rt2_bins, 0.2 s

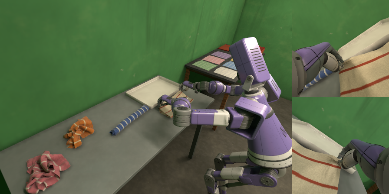R 625 -165 901, 50 0 -87, 87 0 50, 0, tips 15 44 122, 21 57 124, 5 55 124, -13 53 122. L 624 129 901, 50 0 -87, -87 0 -50, 0, tips 16 -42 123, 21 -57 125, 4 -56 125, -12 -51 122. Base. Camera 20 1061 1702, 53 -64 -56, -75 -66 5

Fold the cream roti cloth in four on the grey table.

0 129 128 123 128 128 128 255 128 128 128 128 128 128 128 128 128 128 128 128 129 128 124 129 127 129 255 128 128 128 128 128 128 128 128 128 128 128 128 128 128 128
